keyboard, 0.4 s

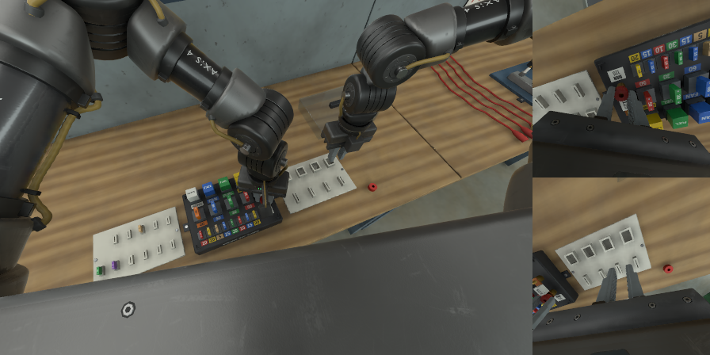R 194 485 336, 0 100 0, 97 0 23, 18. L -6 529 227, 0 100 0, -99 0 17, 23. Base. Camera 602, 0 88 48, 100 0 0

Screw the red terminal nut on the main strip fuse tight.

L> z15
